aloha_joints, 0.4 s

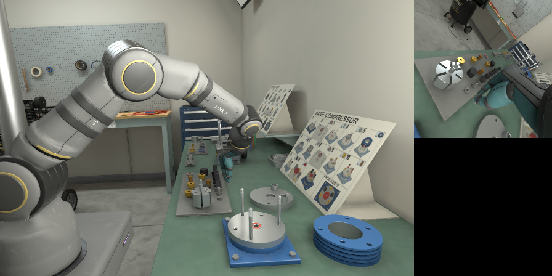R joints -3 41 31 84 21 55 -92, 442 297 97, 0 0 -100, -29 96 0, 0, tips 13 32 104, 13 49 105, 5 37 59. Torso joints 486. Base. Camera 359 -405 368, 4 98 -20, 100 -4 -4
[-0.053, 0.719, 0.542, 1.460, 0.363, 0.954, -1.608, 0.00, 0.013, 0.032, 0.104, 0.013, 0.049, 0.105, 0.005, 0.037, 0.059, 0.486, 0.000, 0.000, 0.000]

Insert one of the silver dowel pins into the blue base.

[0.125, 0.588, 0.444, 1.603, 0.499, 0.825, -1.527, 0.01, 0.013, 0.035, 0.104, 0.013, 0.047, 0.104, 0.005, 0.037, 0.059, 0.486, 0.000, 0.000, 0.000]
